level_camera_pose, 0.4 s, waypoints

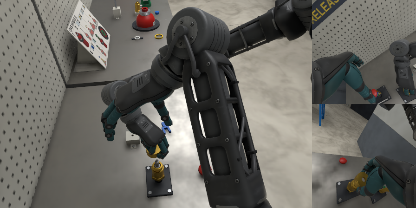R -37 631 456, 0 100 -1, 81 0 -58, 42, tips 16 18 124, 24 75 125, 6 75 125, -10 43 56. L -51 370 331, 0 100 0, 100 0 8, 96, tips 15 12 123, 21 -106 124, 4 -106 125, -13 -107 122. Base. Camera 1669, -3 69 72, 100 5 0
R491658364500600499581500442042t500500500i500500500m500500500r500500500 L487592333500600500600500508096t500500500i500500500m500500500r500500500 B500500500

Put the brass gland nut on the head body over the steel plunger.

R493660360500600499590500456028t501520496i499490498m500491498
